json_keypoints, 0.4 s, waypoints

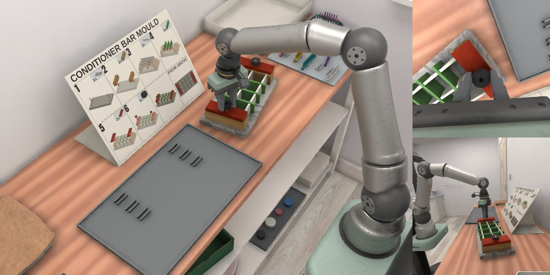R 558 -47 98, 0 0 -100, 35 94 0, 31. Camera -25 836 1062, 41 -55 -72, -80 -60 0
{"arm": {"points": [558.6, -47.2, 217.5, 549.5, -70.7, 97.5, 567.4, -23.3, 97.6]}}

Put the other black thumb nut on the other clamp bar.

{"arm": {"points": [558.6, -47.2, 212.5, 554.9, -56.4, 92.5, 562.0, -37.6, 92.5]}}
